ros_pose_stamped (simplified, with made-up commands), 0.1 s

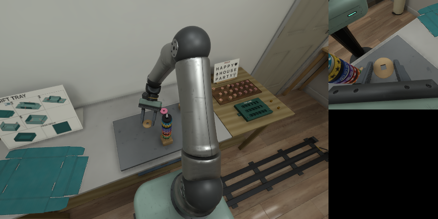R 412 77 192, -57 39 -72, 56 83 0, 49. Base. Head -19 52. Camera 3 125 818, 58 -20 -79, -33 -94 0
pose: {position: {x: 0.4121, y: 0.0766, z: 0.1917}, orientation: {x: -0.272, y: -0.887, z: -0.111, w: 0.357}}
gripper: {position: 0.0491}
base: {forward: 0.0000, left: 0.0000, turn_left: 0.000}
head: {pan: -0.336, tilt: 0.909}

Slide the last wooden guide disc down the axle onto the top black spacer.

pose: {position: {x: 0.4083, y: 0.0631, z: 0.2440}, orientation: {x: -0.213, y: -0.903, z: -0.087, w: 0.363}}
gripper: {position: 0.0386}
base: {forward: 0.0000, left: -0.0001, turn_left: 0.000}
head: {pan: -0.339, tilt: 0.908}
